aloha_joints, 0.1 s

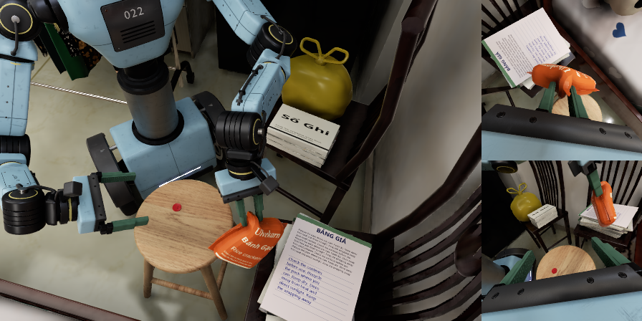R joints 24 33 -8 99 -83 84 -59, 461 -178 709, 13 90 -41, 99 -13 3, 110. L joints 77 6 -67 62 53 -82 39, 631 17 717, 41 -9 -91, -19 -98 1, 25. Torso joints 20. Camera 874 -159 1387, -47 29 -83, 51 86 1
[1.343, 0.107, -1.176, 1.077, 0.925, -1.428, 0.685, 0.22, 0.428, 0.571, -0.142, 1.719, -1.456, 1.462, -1.024, 1.00, 0.020]

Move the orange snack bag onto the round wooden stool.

[1.300, 0.099, -1.189, 1.155, 0.930, -1.399, 0.621, 0.20, 0.427, 0.571, -0.142, 1.719, -1.456, 1.462, -1.024, 1.00, 0.020]
